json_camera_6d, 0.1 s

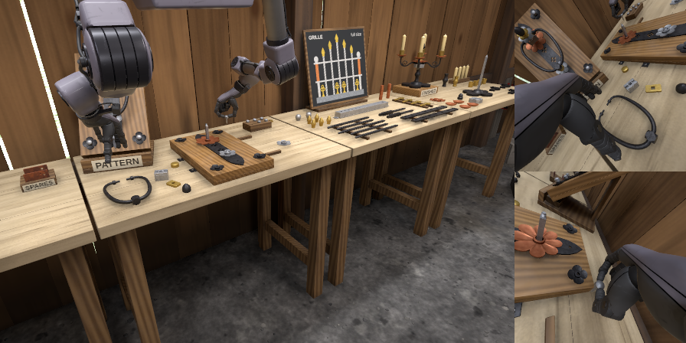R -139 -235 1461, -5 90 42, -100 -8 5, 5, tips 14 31 108, 22 57 109, 5 45 63, -12 42 56, -28 40 51. L -413 -58 961, 2 90 43, 6 43 -90, 96, tips 15 12 123, 26 -105 124, 5 -106 125, -16 -106 122, -40 -102 103. Base. Camera 1323, -3 -90 -43
{"right": {"position": [-0.139, -0.235, 1.461], "rotation": [-0.082, 0.420, -0.904, -0.995, -0.083, 0.051], "gripper": 0.005, "thumb": [0.014, 0.031, 0.108], "index": [0.022, 0.057, 0.109], "middle": [0.005, 0.045, 0.063], "ring": [-0.012, 0.042, 0.056], "little": [-0.028, 0.040, 0.051]}, "left": {"position": [-0.413, -0.058, 0.961], "rotation": [0.998, -0.046, 0.039, 0.055, 0.428, -0.902], "gripper": 0.096, "thumb": [0.015, 0.012, 0.123], "index": [0.026, -0.105, 0.124], "middle": [0.005, -0.106, 0.125], "ring": [-0.016, -0.106, 0.122], "little": [-0.040, -0.102, 0.103]}, "base": [0.000, 0.000, 0.000]}

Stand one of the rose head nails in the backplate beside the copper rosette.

{"right": {"position": [-0.180, -0.219, 1.429], "rotation": [0.067, 0.413, -0.908, -0.996, -0.026, -0.085], "gripper": 0.000, "thumb": [0.017, 0.046, 0.101], "index": [0.021, 0.044, 0.101], "middle": [0.005, 0.045, 0.063], "ring": [-0.011, 0.041, 0.057], "little": [-0.028, 0.040, 0.050]}, "left": {"position": [-0.413, -0.058, 0.961], "rotation": [0.998, -0.047, 0.039, 0.055, 0.429, -0.902], "gripper": 0.096, "thumb": [0.015, 0.012, 0.123], "index": [0.026, -0.105, 0.124], "middle": [0.005, -0.106, 0.125], "ring": [-0.016, -0.106, 0.122], "little": [-0.040, -0.102, 0.103]}, "base": [0.000, 0.000, 0.000]}
